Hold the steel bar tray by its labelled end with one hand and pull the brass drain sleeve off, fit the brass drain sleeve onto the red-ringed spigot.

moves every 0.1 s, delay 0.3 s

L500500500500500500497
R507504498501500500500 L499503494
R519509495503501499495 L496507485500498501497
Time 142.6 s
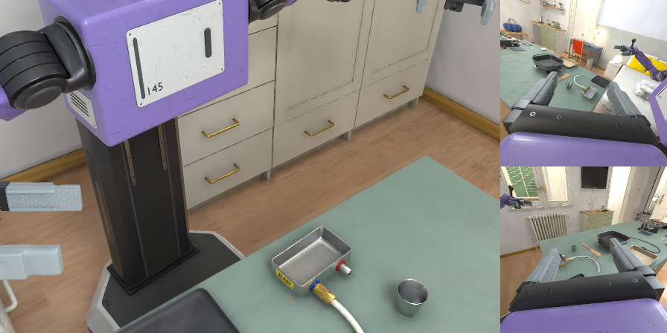C540 R457594335599507508509481402094e355625392 L586589450461508408408496539094e556616560

R535517491506502498500 L493514473501497502500
R549525489508503498500 L490520463501496503497
R557532489509505498500 L488524456502495503500
R561536490510508499496 L486526453502494503497
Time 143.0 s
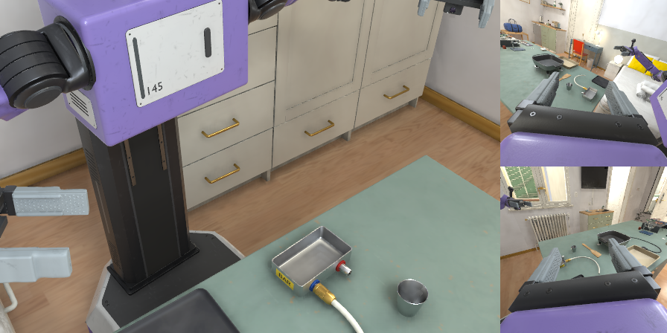C540 R462596334600506508508484402089e356623389 L585591447462508408407495537088e557616560

R561538494510511501500 L485527453502493502500
R560538498511514504500 L484528455502493502496
R556537501510516506500 L482527456502492502500
R549536502510517509500 L482526458502492503500
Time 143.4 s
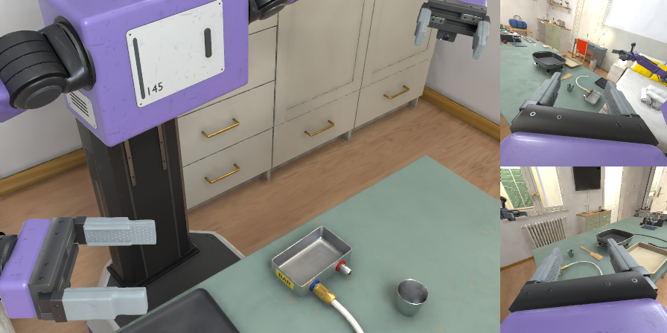C540 R481607331600503502502494400085e360615381 L580599432467509406406491532082e561611557

R545536503509518512495 L481526459502492503497
R543538507510517516500 L479527459503491502500
R543538512511516517500 L477529459505490502497
R542534515511516517500 L476530460506489502500
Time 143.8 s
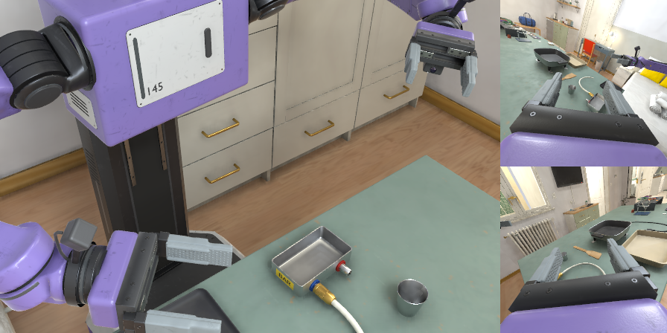C540 R498618331598512485484505401080e368599372 L574608418475510404404488524075e566605552

R538530516510516517496e552474477 L474531461507488502497
R535526518510515518500 L471531463508488502500
R531525519509514519500 L469530464509487502497
R528523520509514519500 L468530465510487501500
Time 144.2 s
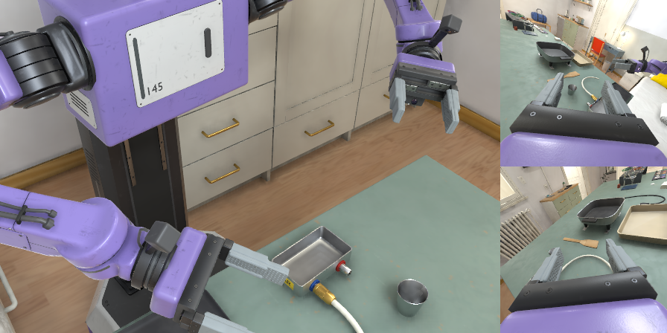C540 R512629334590532470465512407076e382591363 L566617404486515402402484512069e572597541

R525521520509514519495 L467530467510486501496
R523519521510514519500 L466530469511485500500
R521518522510513519500 L464529472511484500497
R518518523510512520500 L463528475512484500500
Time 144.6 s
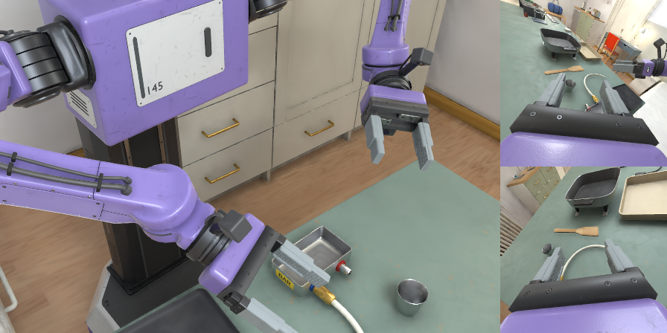C540 R522637340575553462448513415071e402579359 L556627393499525403402482496062e578588523

R516518523511510520496 L463528477512484499497
R514518523512509520500 L463528479512484499500
R512517524513508520500 L462527481511484499497
R510517524514507520500 L461527484511484499500
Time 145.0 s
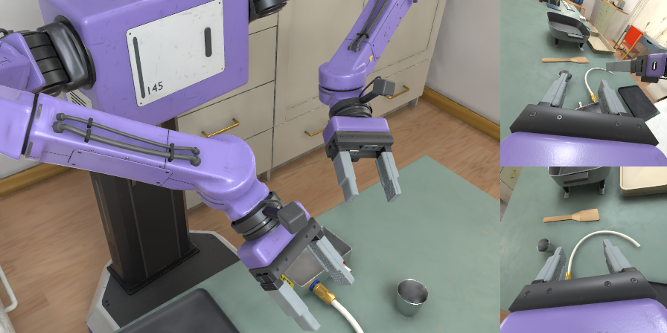C540 R528643347556573460434509425067e421569362 L545636384516537409404484477056e576579498

R508516523514506519495 L460526485511484498497
R506515522515505519500 L460526487511484498500
R505514520515505518500 L461524489510484498496
R504512519514504517500 L464522491509485499500
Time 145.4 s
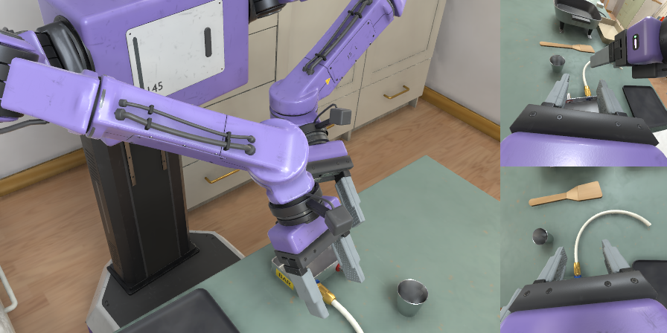C540 R532649354535588468426504432062e436568366 L532645378533548418410490458050e566574472

R503510517513503514500 L469518494508487499500
R502507515510502511500 L475514496506490499500
R502505511508501507497 L482510498504493499500
R501502507504500504497 L489506499
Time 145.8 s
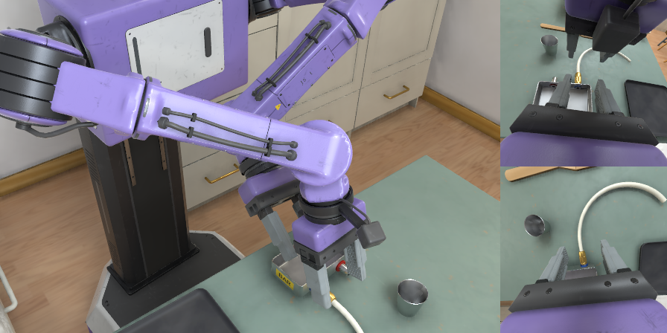C540 R534653360515597482423500437062e446572368 L520653375547555431418497442046e551576455

hold
hold
hold
hold
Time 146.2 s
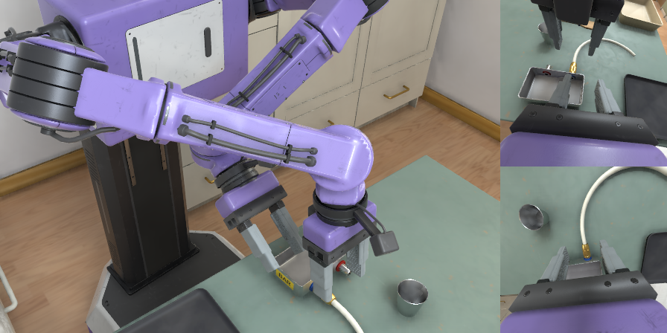C540 R534655363509599489422500437059e450574369 L516656374551557436422500437046e545577449

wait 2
R497507503501500500492 L501505497501499500495
R494514507501499500483 L503511495501498500489
R491524509 L505518491
R491529509500499500491 L507521490500499500484
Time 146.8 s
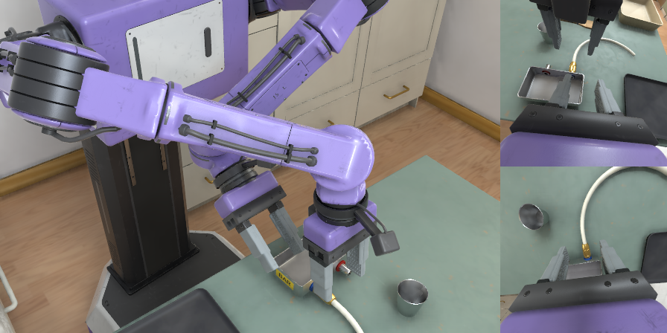C540 R534655363509599489422500437050e450574369 L516656374551557436422500437046e545578449

R493529508 L508520490
R495525506 L507517493500500500478
R498518503 L504512495
R498513502 L502508497
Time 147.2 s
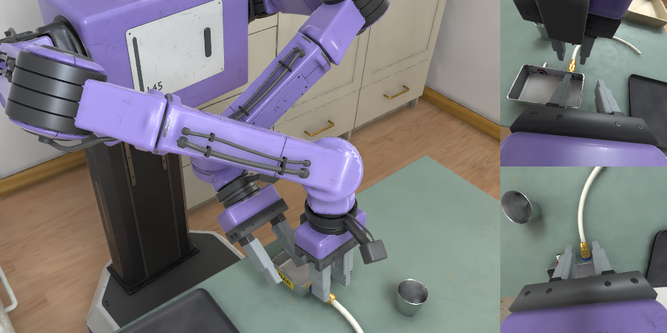C540 R531663366509599490423500436033e449577368 L518662371553557437423500436034e544582447

hold
R500503500
hold
R500500500500500500467 L500500500500500500476
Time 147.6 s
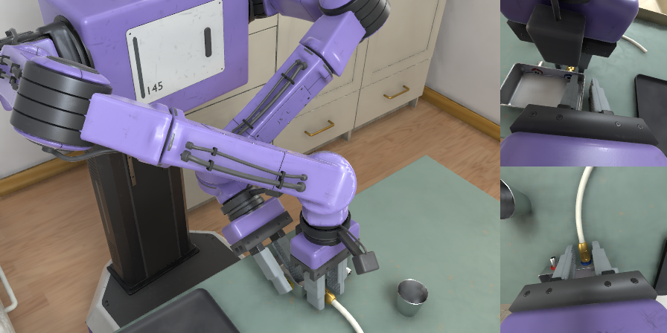C540 R531668367509599490423500436033e450579367 L519665370553558437423500436024e544585446

hold
hold
hold
hold
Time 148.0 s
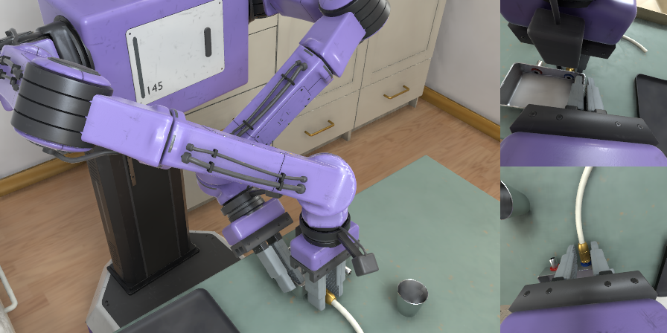C540 R531669367509599490423500436017e450579367 L519665370553558437423500436006e544585446

hold
R501500499500500499500 L500501501500498500500
R502500498499500499500 L499501503500497500500
R504500496 L498502504500496500500
R505500494498500498500 L497503505500496500500
R506500493 L496503506500496500500
R507500492497500497500 L495504507
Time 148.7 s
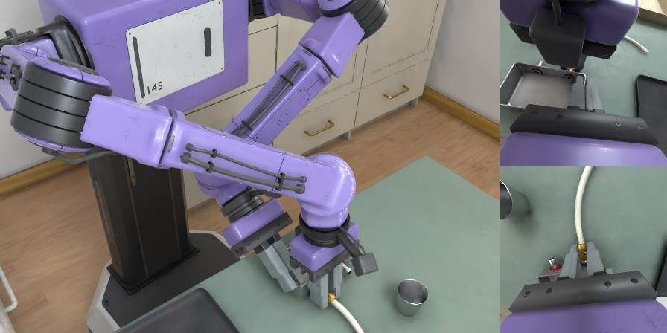C540 R531669367509599490423500436017e450579367 L519665370554557439425500434005e543585446

R507500492 L494504508501497501500
R506500493498501498500 L494505508
R505500494499500499500 L497505504501498500500
R505500494
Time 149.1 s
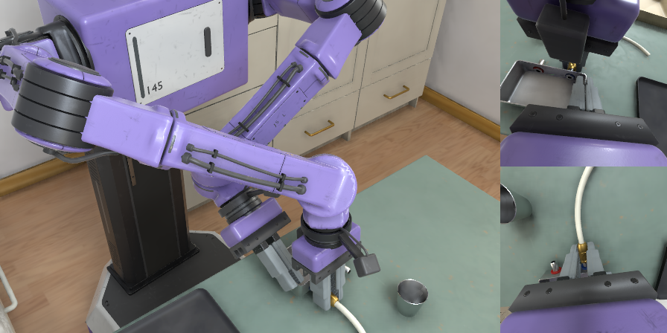C540 R532669365511599487423500436017e450580367 L518665371556557440427500432005e542585445

L499505502
hold
hold
hold
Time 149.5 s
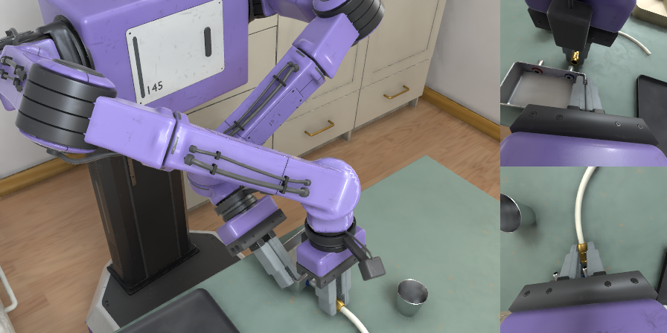C540 R534669363512598486423500436017e451580367 L518665372557557441428500430005e541585445

R505499503500501500500 L499504501501501500500
R511499506501501501500 L499504499501503500500
R517500511502502502500 L499503497501505500500
R519500514503502502500 L500502495500506500500
R519501515 L500501494500506500500
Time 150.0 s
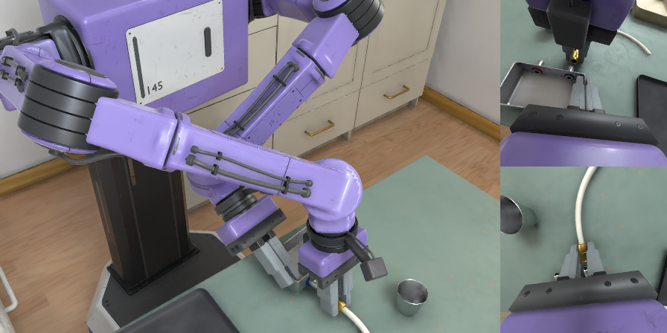C540 R535669364511598487423500437017e452581368 L518665372557557441428500431005e542585445

R518500515502502501500 L501501494500506500500
R515500513 L501501495500505500500
R511500511 L501500496500504500500
R506500507
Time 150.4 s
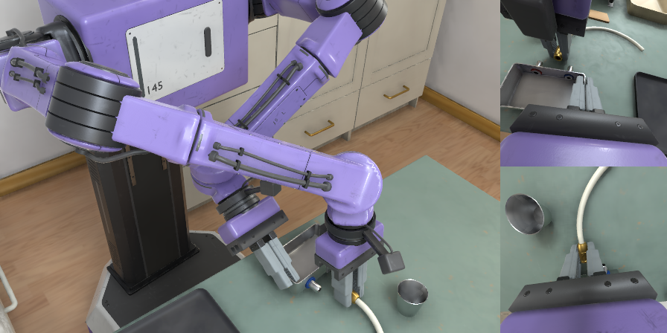C540 R541669369509599489421500438017e458583372 L517665370553558437423500436005e543585446

R503500504
L500500499500501500500
L500500500
hold
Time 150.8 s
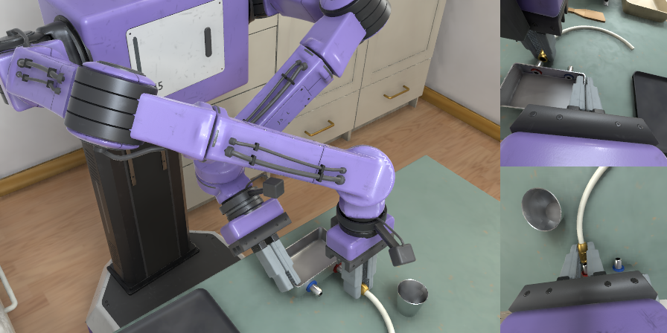C540 R544669371509599489421500439017e461584374 L518665369550558436421500438005e544585446

hold
R497500502
R495500505
R493500508 L500500499500502500500
R493500510 L500501499500504500500
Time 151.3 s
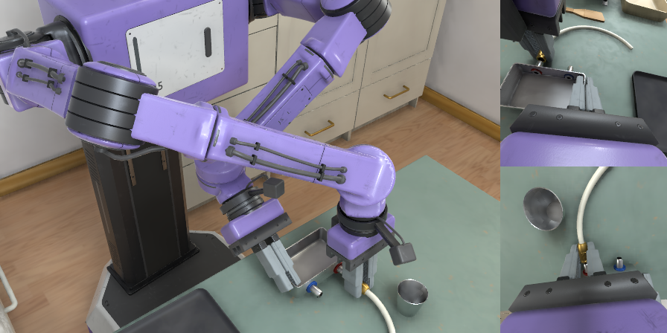C540 R544669372509599489421500439017e461584374 L518665369550558435421500439005e544585447

R493500510501500501500 L500501498500506500500
R492500510 L502501497500507500500
R492500509502500502500 L503502495499508500500
R492500509502500502500 L504502494499508500500
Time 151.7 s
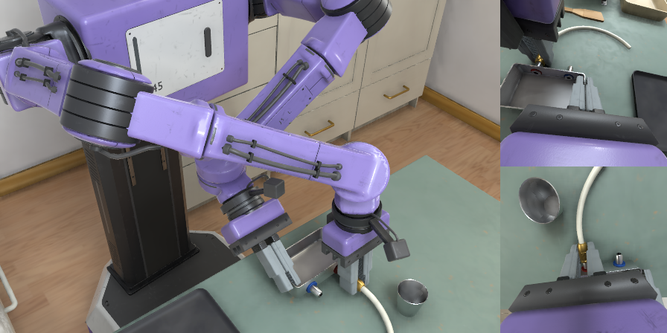C540 R543669374509599489421501439017e460582373 L517665369549558435419501441005e545585447

R491500509503500503500 L505503493499508500500
R490500510 L507503493
hold
R492501508503500503500 L508503493500506499500
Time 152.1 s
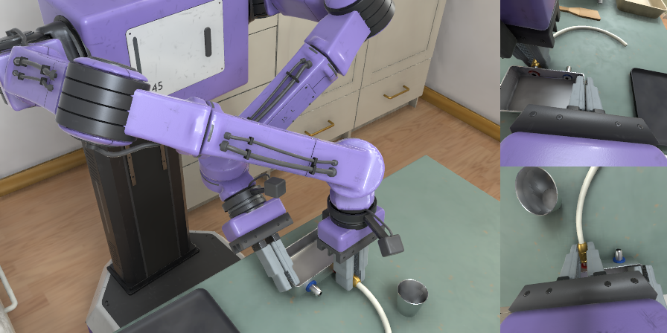C540 R541669375509599489421501439017e459582372 L517665369546558433417500444006e547585448

hold
R494501506502500503500 L508503494
R496501504501500502500 L506502495499503499500
R499501501500500502500 L504501497499500500500
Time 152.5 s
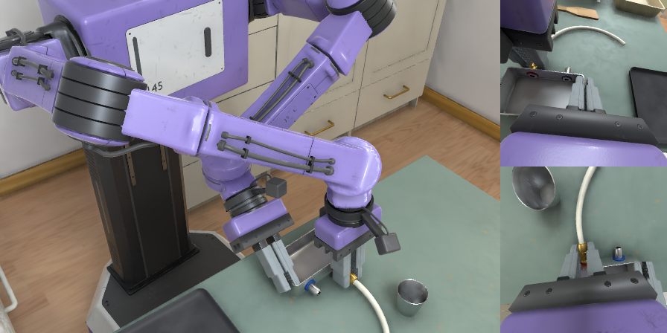C540 R541668376509599490421501439017e459582372 L517666369544558432416500445007e547585448

R501501499500500501500 L503500499500496500500
R502501498499500500500 L503500501500493500500
R503500497 L501500502500491500500
L500500504499490500500
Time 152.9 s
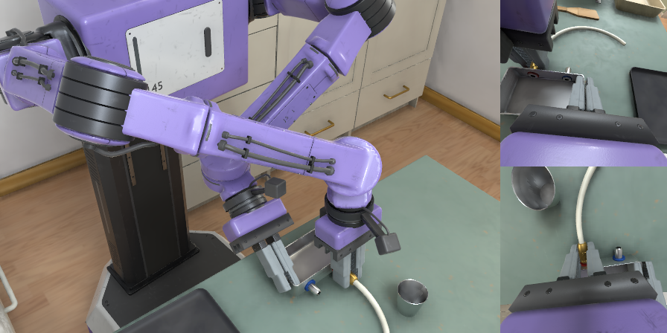C540 R541669376508599490420500439017e459582373 L517666369546558433417500444006e546585448

R502500497
hold
hold
hold
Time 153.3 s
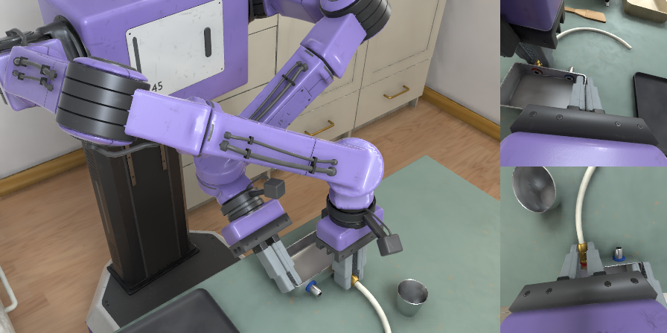C540 R541669376508599490420500439017e459582373 L518666369552557437423500437006e544586446

R502500499 L498500501501501500500
R501500499500500499519 L498499500501503500520
R501500500
L499499500500502499500
hold
R500498500500500500504 L499499501500501500504
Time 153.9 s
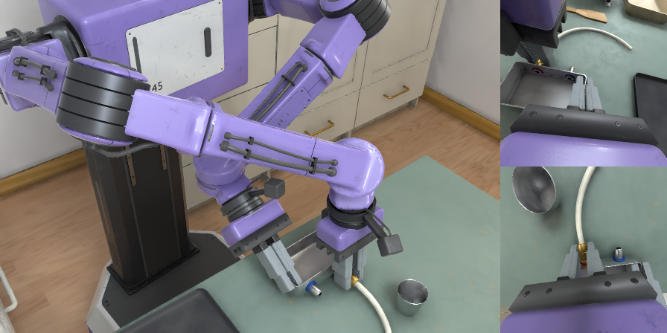C540 R541669375509599490420500439031e459582373 L518666370551558436422500438026e545585447

R500492500 L498495502500500500500
R500484500 L496488505e498488503
R500471500e495483504 L492478511
R499459500500500500527 L487468517500500500532
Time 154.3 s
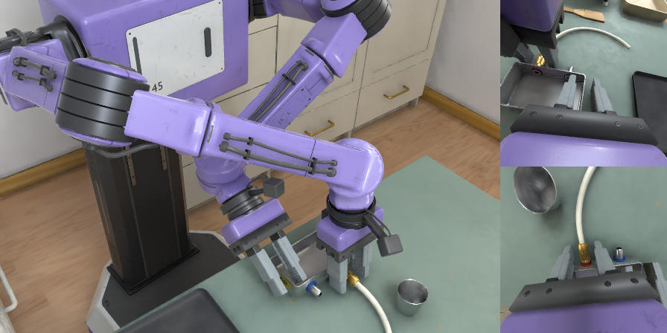C540 R541669375509599490420501439040e459582373 L518665370550558435421500439030e545585447

R499445500 L481460524
R500438501500500500527 L477456529500500500535
R500442500 L477460528
R500453500 L481468524
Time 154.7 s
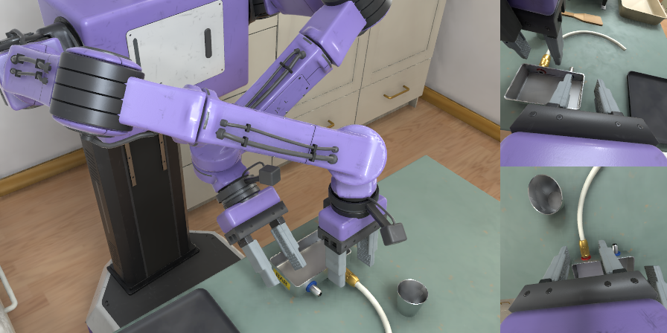C540 R541659375509599490420501439067e457575374 L515658373550558435421500439062e544578449

R499471500 L488481515
hold
hold
hold
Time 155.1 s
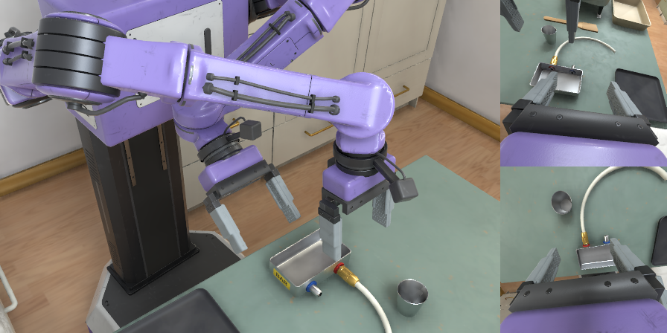C540 R541641375509599489420501439094e454568376 L508646382550557435421500439094e543569453

L500499500
hold
hold
hold
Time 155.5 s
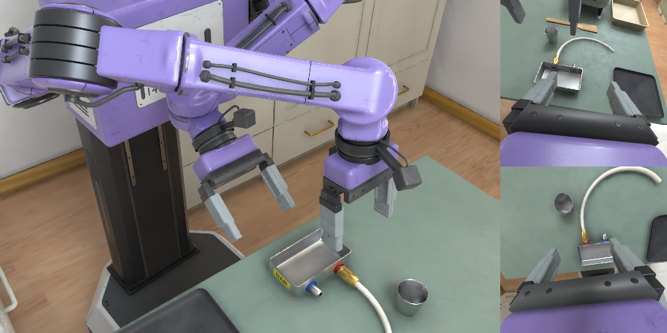C540 R541639375509599490420501439094e454568376 L507644383550558435421500439094e543569453

hold
hold
hold
hold
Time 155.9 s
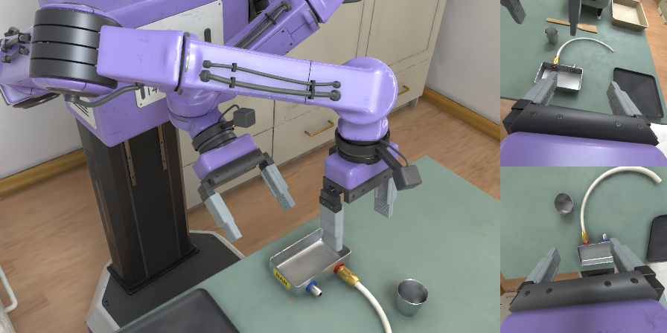C540 R541639375509599490420501439094e454568376 L507644383550558435421500439094e543569453

hold
hold
hold
hold
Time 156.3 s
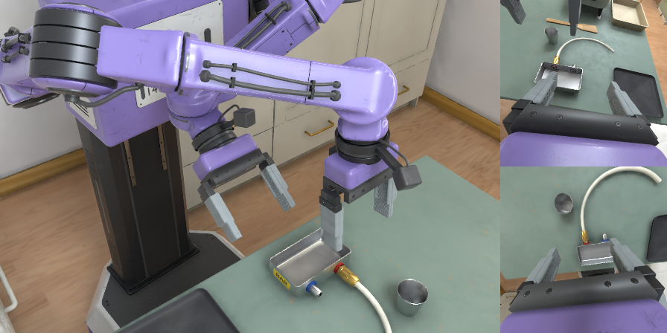C540 R541639375509599490420501439094e454568376 L507644383550558435421500439094e543569453

done
